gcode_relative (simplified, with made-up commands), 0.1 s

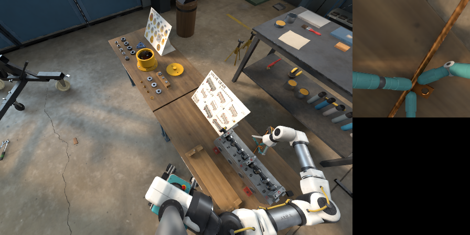R 601 -408 -6, -1 0 -100, -26 -97 0, 12, tips 0 -6 164, 15 7 167, -14 7 167. Base. Camera 96 19 1009, 39 21 -90, 46 -89 -1

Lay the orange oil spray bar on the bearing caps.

G91 G1 X-0.1 Y0.4 Z-3.3 A0.0 B0.0 C0.0 S14.0
